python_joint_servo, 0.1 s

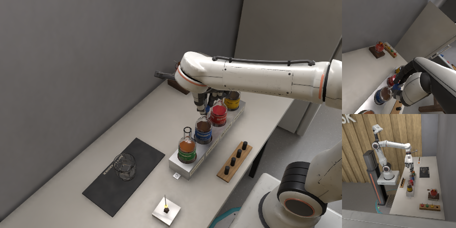R joints -7 -17 124 -67 91 69, 435 -89 233, -3 -3 -100, 21 -98 2, 18, tips 22 46 176, 34 83 177, 9 86 178, -14 61 80, -31 59 72. Torso joints 409. Base. Camera 118 483 916, 42 -52 -74, -79 -61 -3
arm.servo_j([-0.130, -0.303, 2.156, -1.161, 1.586, 1.198])
arm.gripper.move(0.018)
arm.move_thumb(0.022, 0.046, 0.176)
arm.move_index(0.034, 0.083, 0.177)
arm.move_middle(0.009, 0.086, 0.178)
arm.move_ring(-0.014, 0.061, 0.080)
arm.move_little(-0.031, 0.059, 0.072)
torso.move(0.409)
base.move(0.000, 0.000, 0.000)

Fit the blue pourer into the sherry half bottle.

arm.servo_j([-0.130, -0.305, 2.158, -1.161, 1.585, 1.200])
arm.gripper.move(0.003)
arm.move_thumb(0.025, 0.080, 0.163)
arm.move_index(0.031, 0.068, 0.171)
arm.move_middle(0.008, 0.069, 0.169)
arm.move_ring(-0.014, 0.061, 0.079)
arm.move_little(-0.030, 0.059, 0.073)
